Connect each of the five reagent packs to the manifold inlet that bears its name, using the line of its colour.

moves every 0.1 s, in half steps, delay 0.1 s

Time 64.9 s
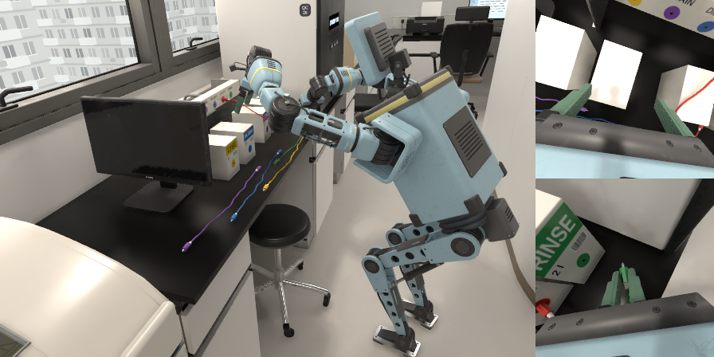C527 R537649725477576561593500536013e624602708 L465608631461591511527500596110e504595557

R492502498500462500500 L496508534500492498500
R492502496500464500500 L499502514
R494502496500466500500
R496500496500470502500
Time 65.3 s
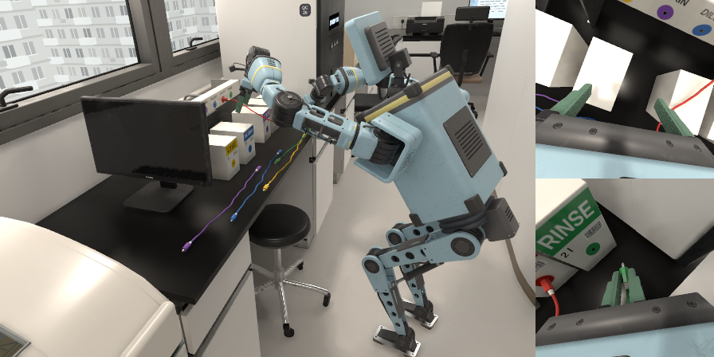C527 R536650725463576553582500558013e632604712 L464610638462592508522501598110e507594568

R498500496500478502500
hold
hold
hold
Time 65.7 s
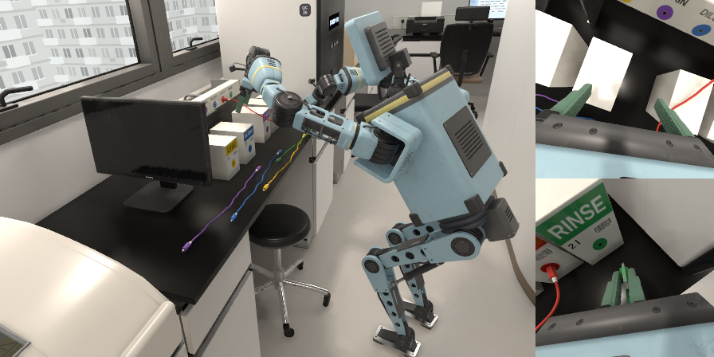C527 R535650724454576546571501570013e636605714 L464610638461592508522500598110e507594568

hold
L500500500
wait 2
R498500498500498500500
R496500494 B501499498
R493500486500498500500 B503499495
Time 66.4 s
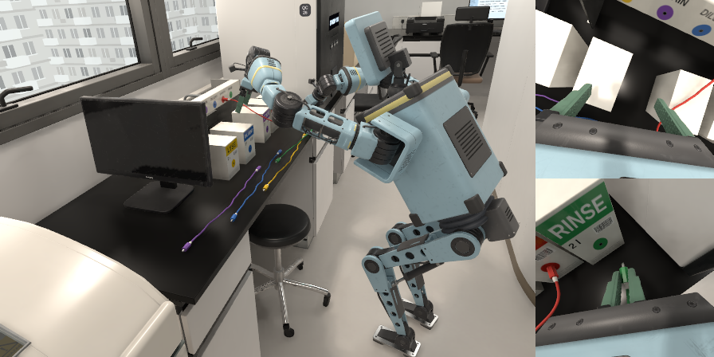C527 R535650724454576546571501571013e636605714 L464610638461592508522500598110e507594567

R489502481500496500500 B505498493
R485502473500496498500e484490491 L498500500 B506498491
R482500467500496498500 B508497488
R482498463500494500500 B509496486
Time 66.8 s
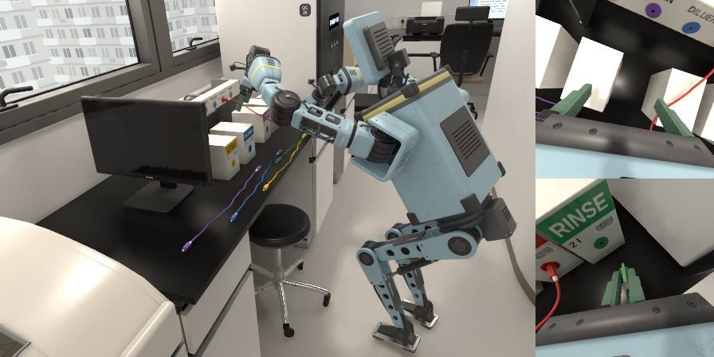C527 R535650723454576546571500571013e635604715 L464610644462592509524500597110e506594572

R480500459500494502500 B510496485
R478502453500492500500 B511496483
R473500445500492500500 B512495481
R471500443500492500500e469490484 B513495480
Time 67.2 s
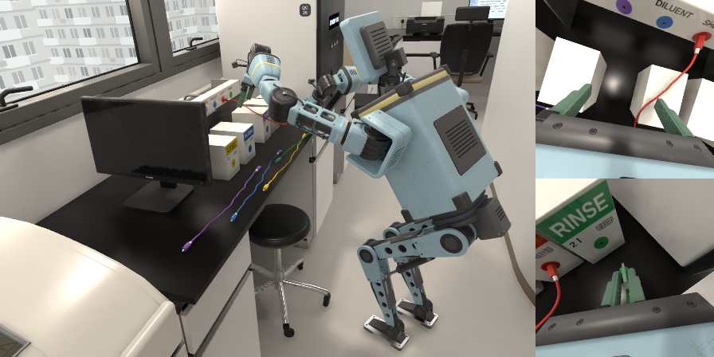C527 R535650723454576546571500571013e635604717 L466610655462592511528500596110e504594582

R471500441500492500500 B514494479
R471500437500490500500 B514494478
R469502436500490500500 B514494477
R469500436500490500500 B515494477
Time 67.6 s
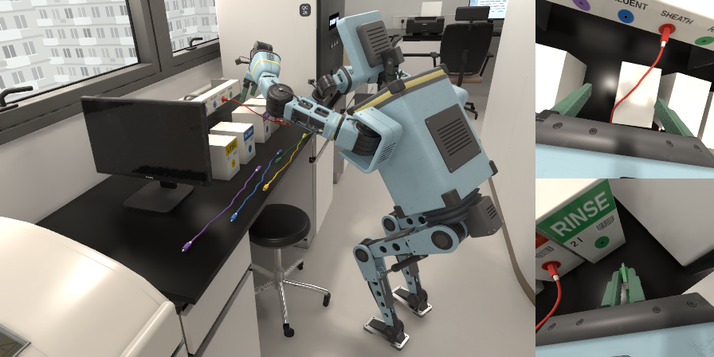C527 R534650723454576546571500571013e634603720 L469610674463592514535500594110e501594597

R469500434500490500500e463494480 L500500500 B515494477
R469502436500490500500e463490478 B515494477
R471500435500490500500 B515494477
R471500437500490498500 B514494477
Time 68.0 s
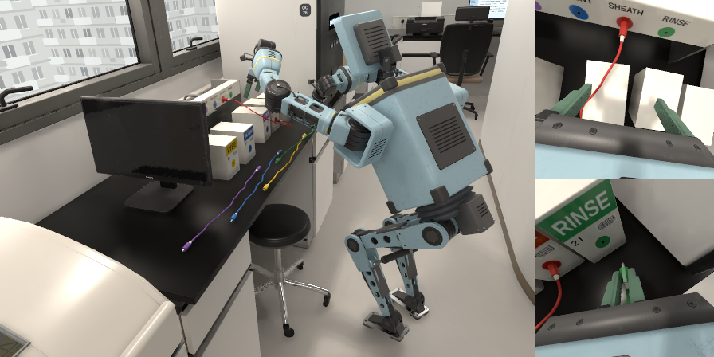C527 R534650723453575546570500571013e633602722 L472610690464592516541500591110e500594613

R471498441500492500500 B514494478
R473502443500492500500 B513494480
R475502447500492500500 B512495481
R477500451500492500500e471494481 B511496483
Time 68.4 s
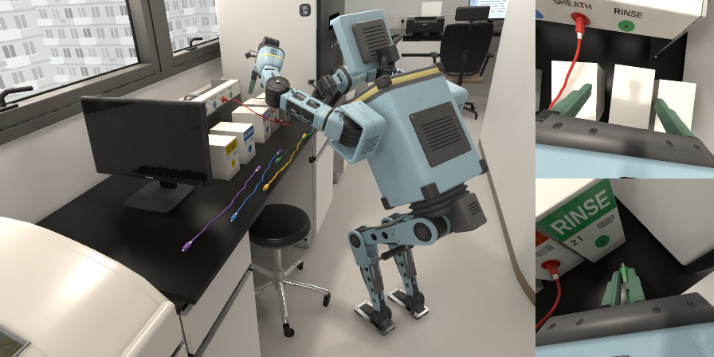C527 R534650723454576546570500571013e632602724 L478610707465592518547500588110e500594629

R478498455500494500500e477490483 B510496484
R480500461498494500500 B509496486
R484502469 B508497488
R489500475500496500500 B506498491
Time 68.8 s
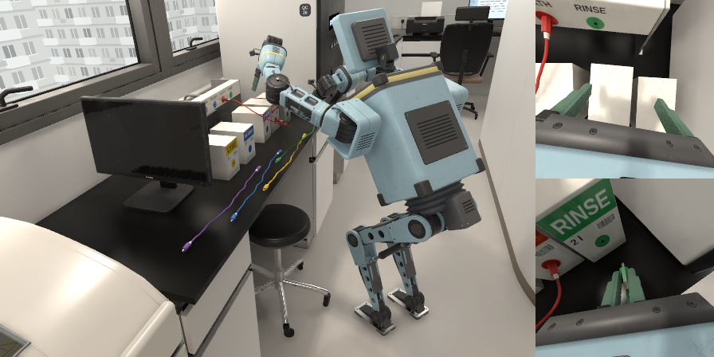C527 R534650722453576545570501571013e631601726 L483610721466592520552500586110e501594640

R491498480 B504498493
R493498484 B503498495
R498500492500498500500
hold
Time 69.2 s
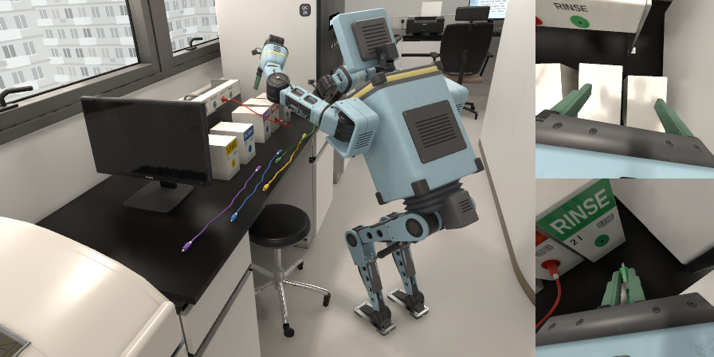C527 R535650722454576546571500571013e631601726 L485610725466592521553500585110e502594645

hold
hold
hold
hold
R492498494502498498500 L510500495500502498500
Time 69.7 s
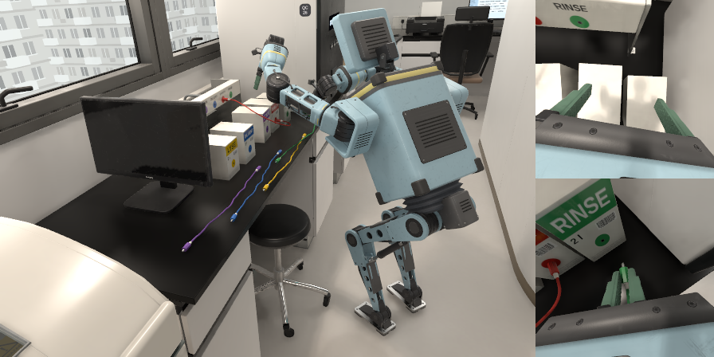C527 R535650722453576545570500571013e631601726 L485610725466592521553500585110e502594645

R479496485506496496500 L521502489498502496500
R462490468510490494500 L535510476496498492500
R452486454512482493500 L543522474494494490500e489502487
R450484452510476494500 L533530512495486490500e515494517
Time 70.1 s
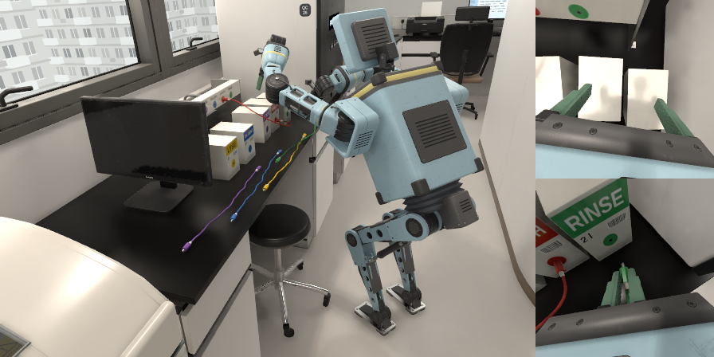C527 R531649720454576546568497573013e626601723 L488610724468593520554500584110e500595644

R458484456510470495500 L517532559498480492500e549494558
R475488473510468497500 L510530580498482496500
R489492487510470497500 L508526570498484498500
R500496494508476498500 L505518550498488498500
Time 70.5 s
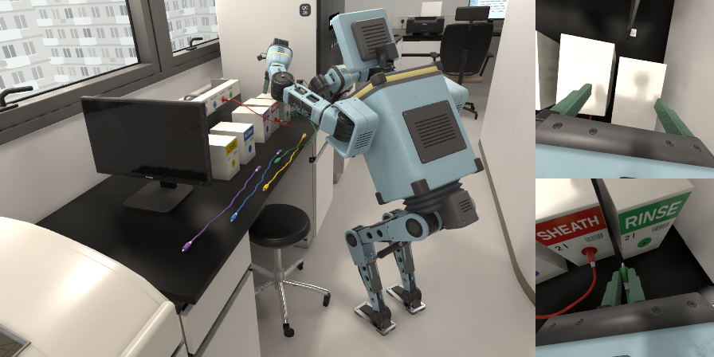C527 R521646710448574542550487586013e621599718 L494617731473595513543500590110e509594653

R504500500504482498500 L502510530500494500500
L499504514
hold
L498500500500498500500
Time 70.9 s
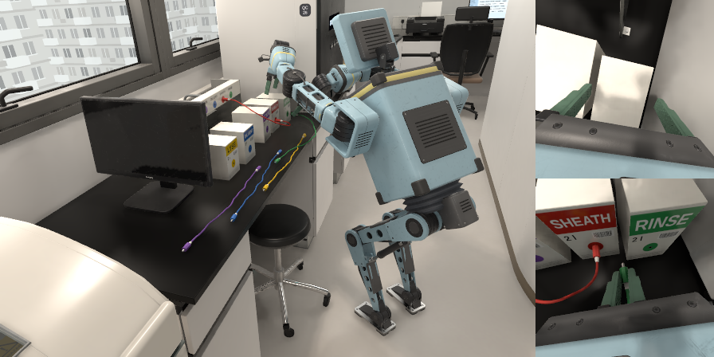C527 R521646710443574537538483591013e623600720 L495620739473596511537500593110e519595661

hold
hold
hold
hold
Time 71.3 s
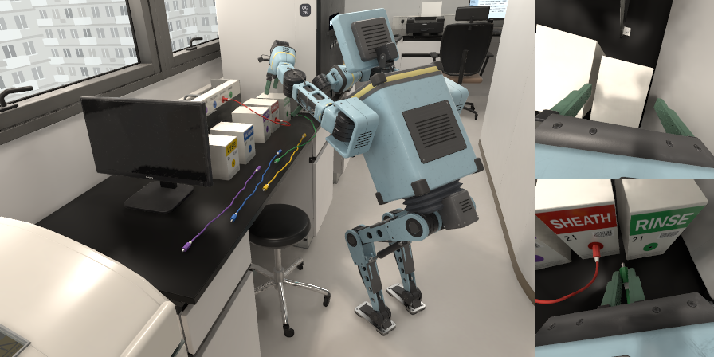C527 R521646710443574537538483591013e623600720 L495620739473596510537500593110e519595662

L500510498
L498522498500502500497
L496534498
L498542500
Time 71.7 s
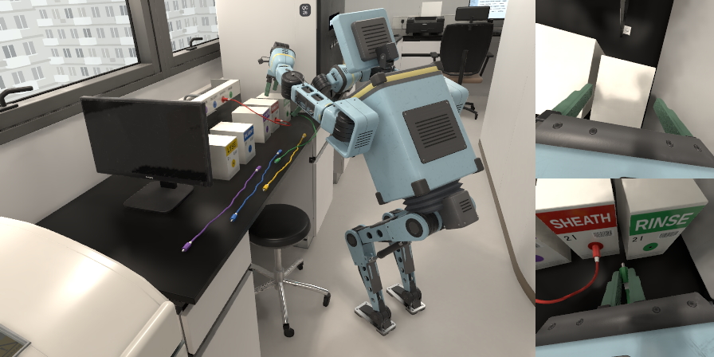C527 R521646710443574537538483591013e623600720 L494623739473596511537500593107e517596661

L498546500
L500544500
L500536500
L500528500
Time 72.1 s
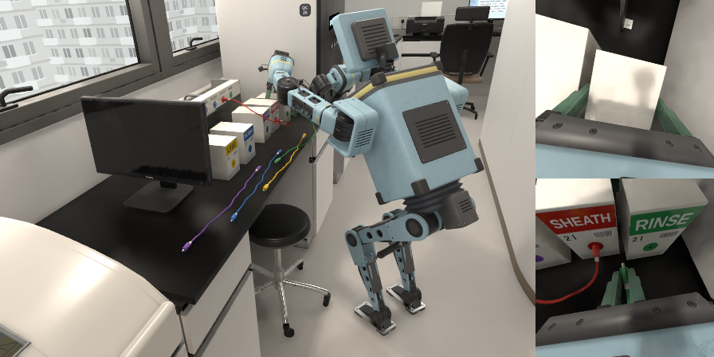C527 R521645710443574537538483591013e623600720 L494631739472595511537500593107e512601659

L500530500500500498483
hold
hold
hold
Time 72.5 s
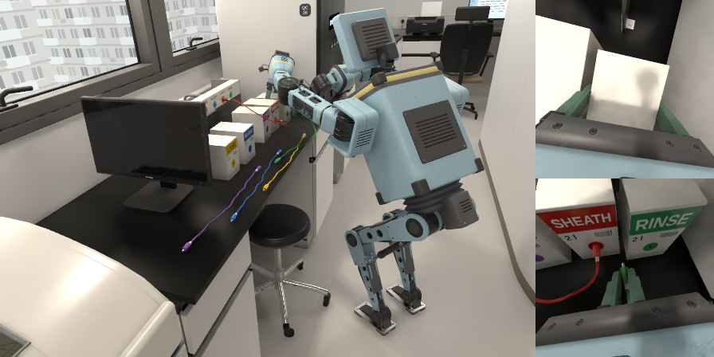C527 R521645709443574537538483591013e623600720 L494632738471595508538503592100e513602660

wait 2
R501504514e504494502 L502528508
R501508528 L502530508
R502512546500498500500 L502532508
R505520560 L502534508
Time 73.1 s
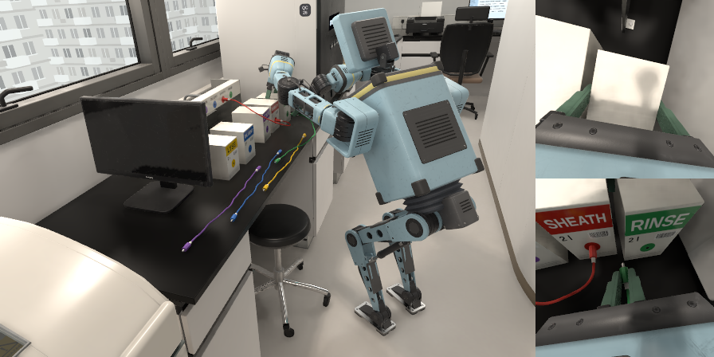C527 R522646712443573537538483591013e624599721 L494632738471595508538503592100e513602660

R503520566
R501518560 L502536508
R492512542
R483506525
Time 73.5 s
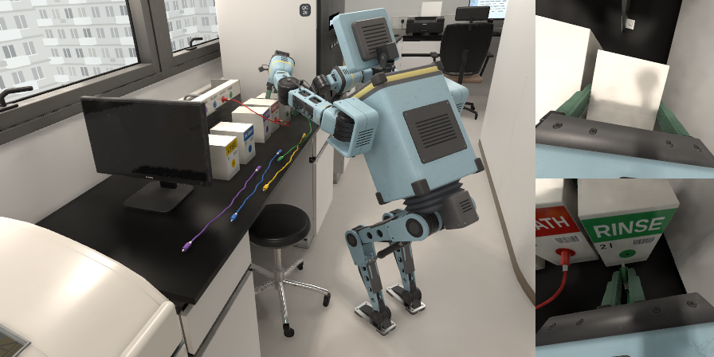C527 R523650725443574537537483591013e628604725 L494632738471595508538503592100e513602660

R487502511
R494502504
hold
hold
